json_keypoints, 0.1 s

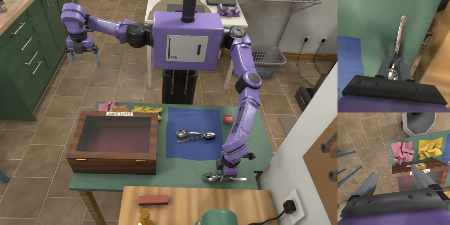R 300 -448 310, 0 0 -100, 0 100 0, 94. L 670 151 22, 0 0 -100, 100 1 0, 26. Base. Camera 1150 -117 931, -68 3 -73, 0 100 4
{"right": {"points": [299.7, -447.7, 430.5, 300.0, -504.8, 310.5, 299.9, -390.8, 310.4]}, "left": {"points": [669.7, 151.4, 141.8, 692.4, 151.7, 21.8, 646.8, 151.1, 21.8]}, "base": [0.0, 0.0, 0.000]}

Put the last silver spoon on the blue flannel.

{"right": {"points": [299.7, -447.7, 430.4, 300.0, -504.8, 310.5, 299.9, -390.8, 310.3]}, "left": {"points": [669.8, 151.2, 141.7, 679.7, 151.3, 21.7, 659.7, 151.2, 21.7]}, "base": [0.0, 0.0, 0.001]}
